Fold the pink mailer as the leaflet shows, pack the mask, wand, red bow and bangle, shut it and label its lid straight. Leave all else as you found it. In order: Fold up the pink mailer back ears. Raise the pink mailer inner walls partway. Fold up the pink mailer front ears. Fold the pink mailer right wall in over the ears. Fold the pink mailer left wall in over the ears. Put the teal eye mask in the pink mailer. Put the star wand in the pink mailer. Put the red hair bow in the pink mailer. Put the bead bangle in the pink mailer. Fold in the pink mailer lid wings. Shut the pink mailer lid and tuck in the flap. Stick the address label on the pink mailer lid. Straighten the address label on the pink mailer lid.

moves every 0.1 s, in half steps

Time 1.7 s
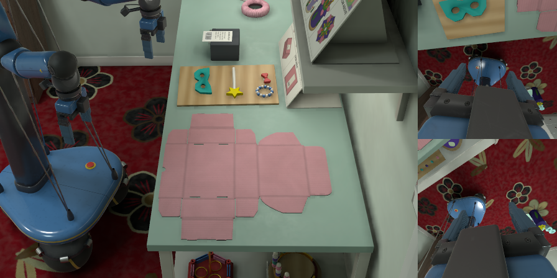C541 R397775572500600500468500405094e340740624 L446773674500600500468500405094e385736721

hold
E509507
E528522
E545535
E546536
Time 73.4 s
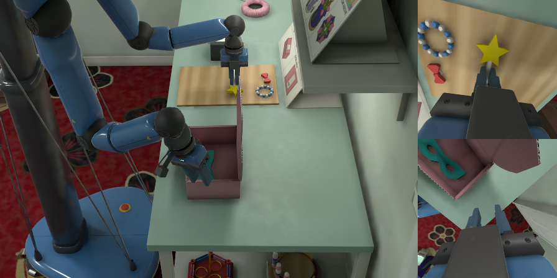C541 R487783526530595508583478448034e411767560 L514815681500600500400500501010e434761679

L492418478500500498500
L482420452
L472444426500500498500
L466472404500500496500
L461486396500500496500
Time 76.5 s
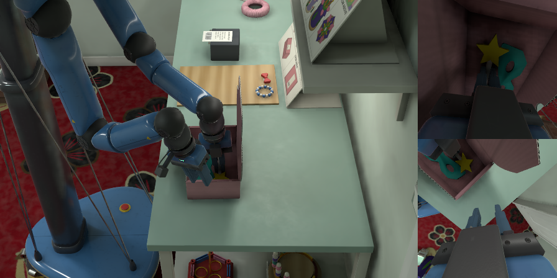C541 R487783526530595508583478448034e411767560 L499816571510599500401510500015e440743630

hold
hold
hold
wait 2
L500496500
L500472500
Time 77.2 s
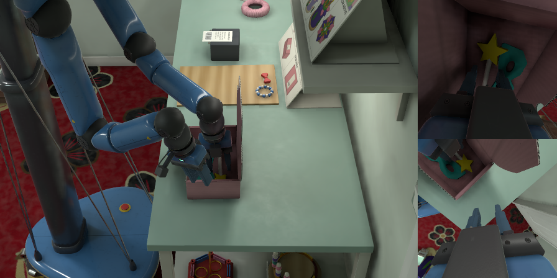C541 R487783526530595508583478448034e411767560 L499816572510599500401510500045e440742630

L500444502
L500418506
L498406518
L494426556500498502500
L490458594
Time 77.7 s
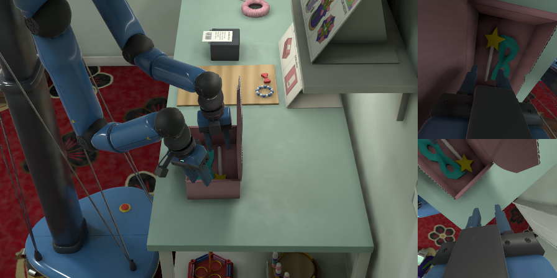C541 R487783526530595508583478448034e411767560 L499797574511599499401511500045e438748635

L491484616502498504500
L491498622502496504500
L491506622500496504500
L489506622500496504500
L491506622502496504500
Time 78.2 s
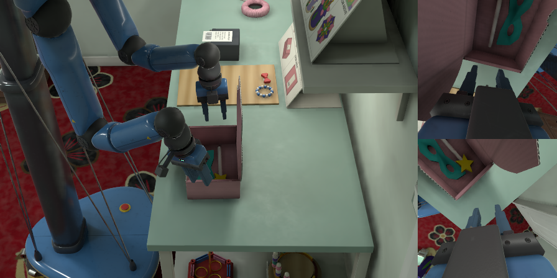C541 R487783527530595508583478448034e411767560 L497794606508600499400508497045e430760655

L497506620502496504500
L515506618502496504500
L535506614500496504500
L557508606500496504500
L570510598
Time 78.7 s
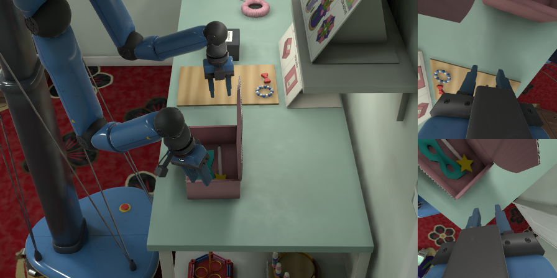C541 R486783526530595508583478448034e411767560 L503796641504600499400504493045e429762666

L576508594502498502500
L578508592502496502500
L578508594502496502500
L578506594
L578506594500498500500
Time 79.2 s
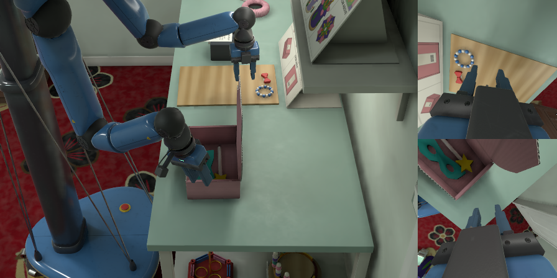C541 R487783526530595508583478448034e411767560 L522798664502600500400502490045e445755673

L576508592500496502500
L572510586
L564514578500498500500
L544528554500498500500
L524540528
